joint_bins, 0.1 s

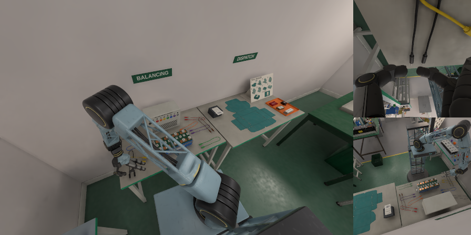R joints -42 54 -1 102 18 48 117, 441 409 44, -42 -8 -90, 1 -100 9, 19, tips 0 -22 158, 30 123 159, 0 20 160, -30 123 159. Torso joints 598. Camera 17 177 952, 67 -23 -71, -33 -94 0

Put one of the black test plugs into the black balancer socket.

127 131 127 127 129 125 129 31 128 128 128 128 128 128 128 128 128 128 128 128 128
